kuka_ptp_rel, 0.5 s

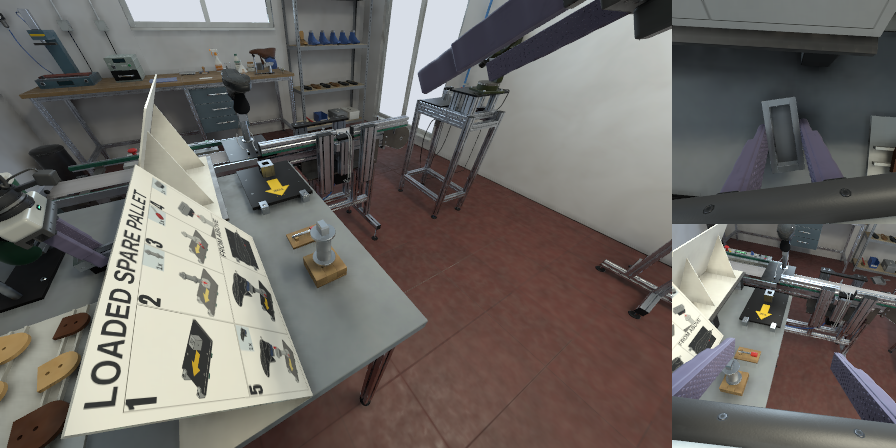R joints 91 52 -30 117 -94 98 32, 464 -192 416, 72 41 -57, 49 -87 0, 128. L joints 72 50 -46 37 -108 94 -72, 563 542 35, 14 -19 -97, -80 -60 0, 40. Torso joints 299. Base. Head -5 41. Camera 154 -7 456, 75 -6 -66, -8 -100 0

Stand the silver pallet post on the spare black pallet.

R: PTP_REL {A1 -0.03, A2 0.07, A3 0.06, A4 0.06, A5 0.05, A6 -0.01, A7 0.01}
L: PTP_REL {A1 3.52, A2 0.49, A3 -0.56, A4 0.24, A5 -0.50, A6 3.16, A7 0.50}
L: GRIP(29.7)
